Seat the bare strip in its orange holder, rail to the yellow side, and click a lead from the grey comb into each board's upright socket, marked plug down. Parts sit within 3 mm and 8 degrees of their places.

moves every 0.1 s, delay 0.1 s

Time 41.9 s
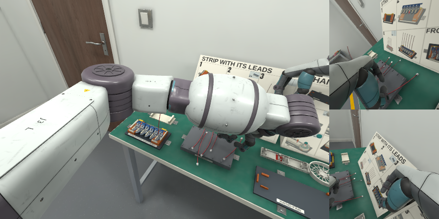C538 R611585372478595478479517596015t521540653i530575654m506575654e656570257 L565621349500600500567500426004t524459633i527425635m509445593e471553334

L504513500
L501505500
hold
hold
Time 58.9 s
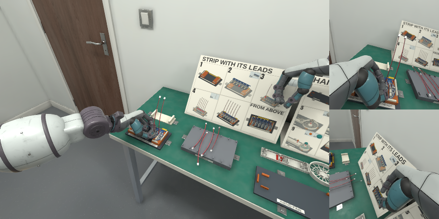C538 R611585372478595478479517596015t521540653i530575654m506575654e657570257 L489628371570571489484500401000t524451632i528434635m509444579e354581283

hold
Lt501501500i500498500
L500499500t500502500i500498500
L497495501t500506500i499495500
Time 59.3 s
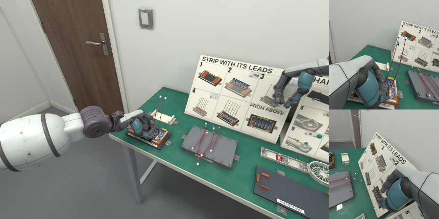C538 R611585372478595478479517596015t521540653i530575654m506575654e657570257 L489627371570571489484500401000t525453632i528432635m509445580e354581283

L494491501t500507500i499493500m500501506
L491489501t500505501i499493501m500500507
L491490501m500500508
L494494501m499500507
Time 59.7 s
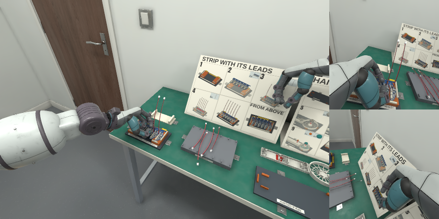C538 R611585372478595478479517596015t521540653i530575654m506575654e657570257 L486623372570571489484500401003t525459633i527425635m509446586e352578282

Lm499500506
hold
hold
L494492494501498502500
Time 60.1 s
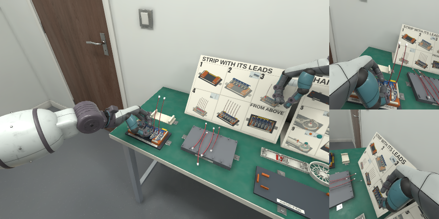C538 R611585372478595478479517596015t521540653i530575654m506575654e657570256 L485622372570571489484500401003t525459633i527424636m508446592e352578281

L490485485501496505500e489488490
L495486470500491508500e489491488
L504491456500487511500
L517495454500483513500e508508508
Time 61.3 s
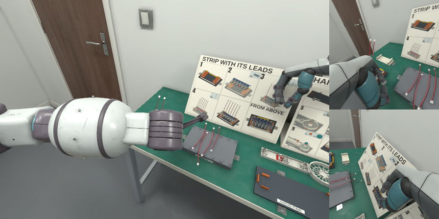C538 R611585372478595478479517596015t521540653i530575654m506575654e657570257 L515617353526595515551499414004t525459633i527424636m508446592e400567325

L549498512492480513500e594465536
L552498513491479512500e596469526
L556500514490479511500e597471516
L559502514490479510500e595473507
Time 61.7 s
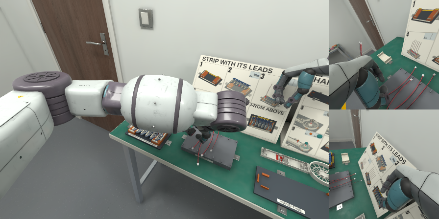C538 R611585372478595478479517596015t521540653i530575654m506575654e657570257 L535617358507600506574499433004t525459633i527424636m508446592e438554336

L553505512493482507500e582474500
L542510510496486503500e564477496
L526513507499492501500e540482496
L512515504500497500500e521486497
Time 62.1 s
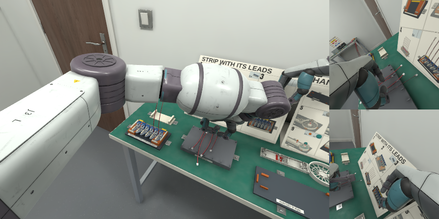C538 R611585372478595478479517596015t521540653i530575654m506575654e657570257 L553621362499600499587500451004t525459633i527424636m508446592e467545335

L503511501501499499500e508492499
Le501496500
hold
hold
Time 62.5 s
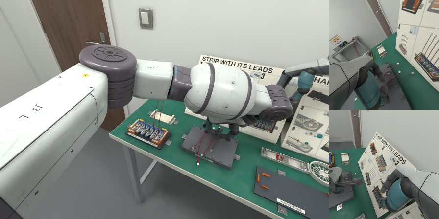C538 R611584372478595478479517596015t521540653i530575654m506575654e657570257 L554623362500600500587500451004t525459633i527424636m508446592e469542335

L502506501
L503511502
L502512502
L501510501
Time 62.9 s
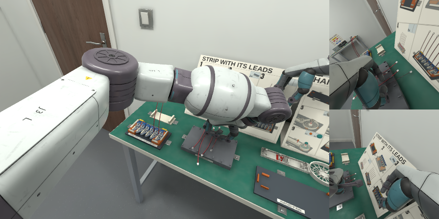C538 R611584372478595478479517596015t521540653i530575654m506575654e657570257 L555627363500600500587500451004t525459633i527424636m508446592e470544335

L500509500
L500507500e500510500
L500505500
L500504500
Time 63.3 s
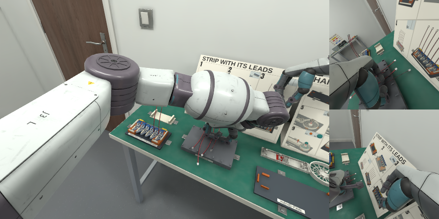C538 R611584372478595478479517596015t521540653i530575654m506575654e657569257 L555629363500600500587500451003t525459633i527425635m508446592e470547335

hold
hold
Lt500499500i500500501
Lt499495500i500503501
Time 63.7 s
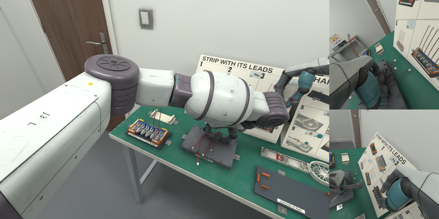C538 R611584372478595478479517596015t521540653i530575654m506575654e657569257 L555629363500600501587500451003t525459633i527425634m508446592e470547335

Li500504501
Lt500496500
Lt500497500i500503501
Lt500497500i500503501
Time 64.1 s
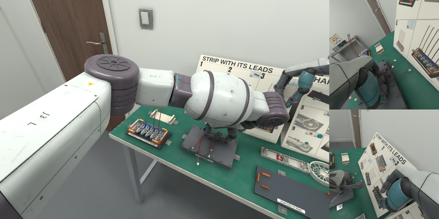C538 R611584372478595478479517596015t521540653i530575654m506575654e657569257 L555629363500600501587501451000t524454633i527430634m508446592e470547335

Lt500497500i500503501
Lt500496500i500504501
Lt500501500i500499501
L500499500t500498499i500502500m500500499
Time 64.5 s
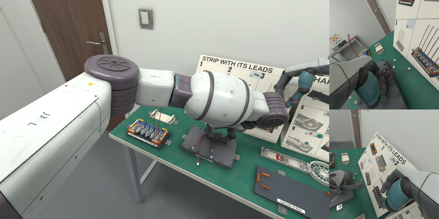C538 R611584372478595478479517596015t521540653i530575654m506575654e657569257 L555630363500600501587500451000t524451633i528434635m508446592e470547335

L500495500t501495497i501504498m501500496
L500491500t501493497i501506497
L500489500m500500496
L500487500m500500496e501486500
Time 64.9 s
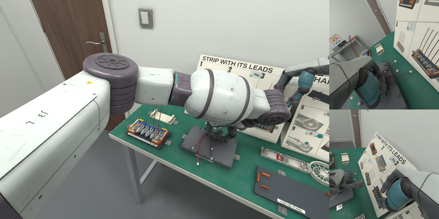C538 R611584371478595478479517596015t521540653i530575654m506575654e657569257 L555626363500600500587500451000t524450633i528435635m509446588e470546335

L500486500m500500496e501483500
L500486500m500500496e501484500
L500489499m500500496e501486500
L500492500e502487499
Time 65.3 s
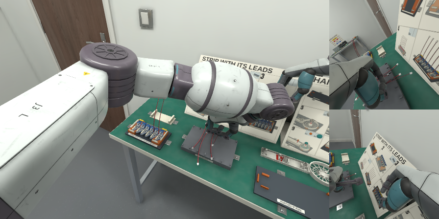C538 R611584372478595478479517596015t521540653i530575654m506575654e657569257 L555621363500600500587500451000t524450633i528435635m509446583e470539335

Lm500500496e501496500
Re501498499
hold
Lm500499499
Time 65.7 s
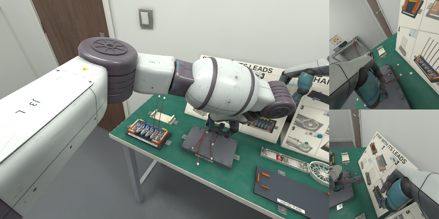C538 R611584372478595478479517596015t521540653i530575654m506575654e657569256 L555620363500600500587500451000t524450633i528435635m509446579e470538334

hold
hold
L500506500
L500512500
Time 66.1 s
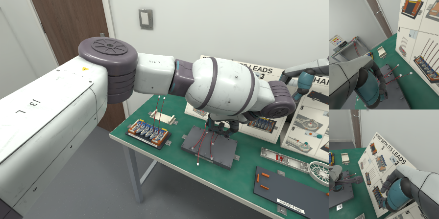C538 R611585372478595478479517596015t521540653i530575654m506575654e657569256 L555621363500600500587500451000t524450633i528435635m509445579e470539335

L500515500e501515500
L500514501e500517500
L500513500e499516500
L500509500e499514500
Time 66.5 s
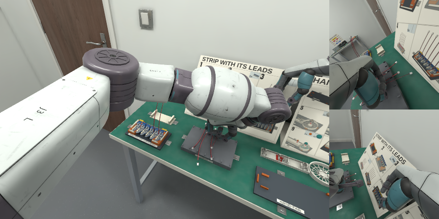C538 R611585372478595478479517596015t521540653i530575654m506575654e657569256 L555628363500600500587500451000t524449633i528435635m509445579e470545335

L500504500
L500501500
hold
hold
Lt500497499i500502499
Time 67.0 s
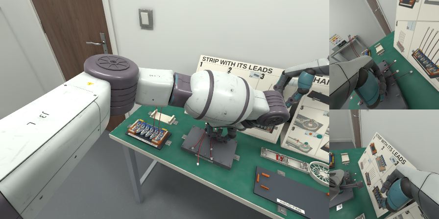C538 R611585372478595478479517596015t521540653i530575654m506575654e657569256 L555629363500600500587500451000t524449633i528435635m509445579e470547335

Lt500499500i500501500
Lt500501500i500499500
hold
Lt500502500i500498500
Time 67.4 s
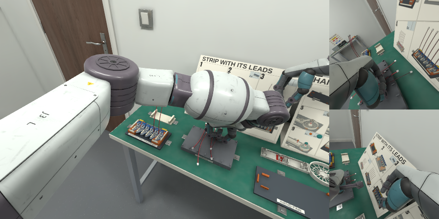C538 R611585372478595478479517596015t521540653i530575654m506575654e657569256 L555629363500600500587500451000t524450633i528434635m509445579e470547335

Lt500502500i500498500m500500501
Lt500506500i499494500m500501507
Lt500508500i499492500m500500507
Lm500500507
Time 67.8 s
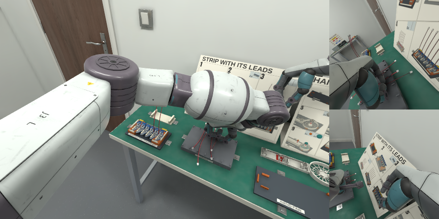C538 R611585372478595478479517596015t521540653i530575654m506575654e657569256 L555629363500600500587500451000t524455633i527428635m509446584e470547335

Lm500500507
Lm500501506
Lm500500505
L500499500
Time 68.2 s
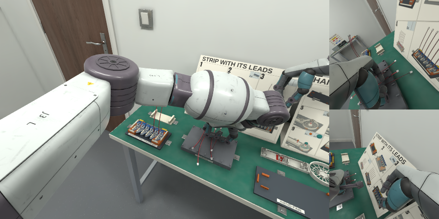C538 R611585372478595478479517596015t521540653i530575654m506575654e657569256 L555629363500600500587500451003t524459633i527425635m509446592e470547335

L500495500
L500491500e500490500
L500487500e501484500
L500489500
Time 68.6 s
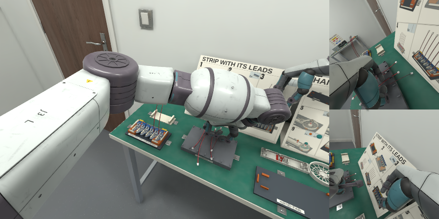C538 R611585372478595478479517596015t521540653i530575654m506575654e657569256 L555626363500600500587500451004t524459633i527425635m509445593e470544335

L500495500
hold
hold
hold
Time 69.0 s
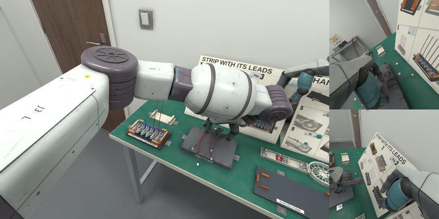C538 R611585372478595478479517596015t521540653i530575654m506575654e657569256 L555624363500600500587500451004t524459633i527425635m509445593e470543335

L493489498501501499500e493478501
L483480496503504498500e480465503
L466474495506509496500e455466505
L452475492507515495500e432479505
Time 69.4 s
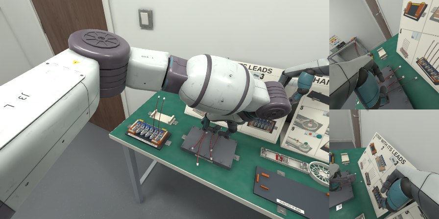C538 R611585372478595478479517596015t521540653i530575654m506575654e657569256 L550619362502600504585500447004t524459633i527425635m509445593e466535335

L444474493508519493500
L442479492508521492500
L446481492508522491500e409483487
L451483492507522491500e411485479
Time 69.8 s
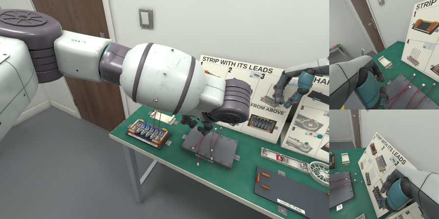C538 R611585372478595478479517596015t521540653i530575654m506575654e657569256 L525607359517597515564500423004t524459633i527425635m509445593e424524333

L454484493505521491500e412492473
L455485495504520491500e413499465
L457485497503519491500e415502459
L457490497502519491500e417511452
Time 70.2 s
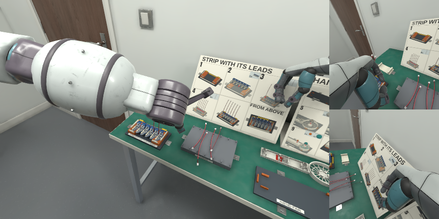C538 R611584371478595478479517596015t521540653i530575654m506575654e657569256 L507600356534593514538500407004t524459633i527425635m509445593e387522320

L458486502503519491500e421507445
L456492502501519492500e428512441
L455492506500520493500e437512439
L453493511500520494500e448508441
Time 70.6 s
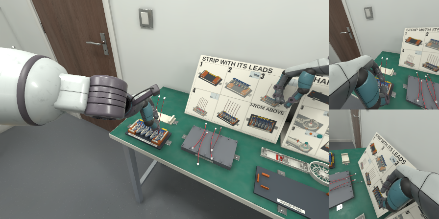C538 R611584372478595478479517596015t521540653i530575654m506575654e657569256 L489596357546589504510500400004t524459633i527425635m509445593e357526296

L452495514500520495500e457504445
L454498515499518497500
L458499517499516498500
L461498518500514499500
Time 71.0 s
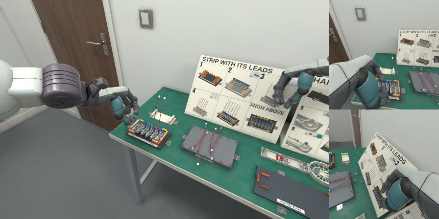C538 R611584372478595478479517596015t521540653i530575654m506575654e657569256 L470595361549587491482500402004t524459633i527425635m509445593e343528277

L461499517500513499500
L462499516500511499500e492503485
L469500512500507500500
L478500509500503500500
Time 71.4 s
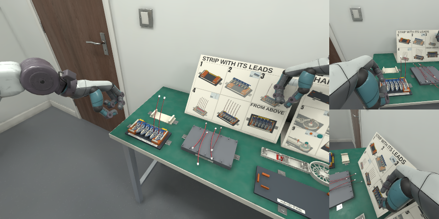C538 R611584371478595478479517596015t521540653i530575654m506575654e657569256 L455593367547587484468501405004t524459633i527425635m509445593e340529270

L489499505
hold
L500500500
hold
hold
